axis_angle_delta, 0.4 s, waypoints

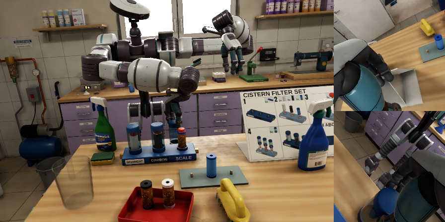R 556 195 122, 0 0 -100, -91 -42 0, 54, tips 22 22 153, 30 98 155, 6 94 155. L 506 475 352, 1 0 -100, -96 -26 0, 46, tips 21 -25 153, 30 -91 155, 5 -92 154. Base. Camera 1613 166 522, -95 0 -31, 2 100 -7

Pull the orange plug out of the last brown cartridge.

right position: 1.6 0.5 4.8; rotation: 0.29 0.93 0.25 2.1; gripper: 6.5; thumb: 0.0 -0.6 0.0; index: 0.0 0.2 0.0; middle: 0.0 0.5 0.0
left position: 0.0 0.0 0.0; gripper: 4.6; thumb: 0.0 0.0 0.0
base: 0.0 0.0 0.0
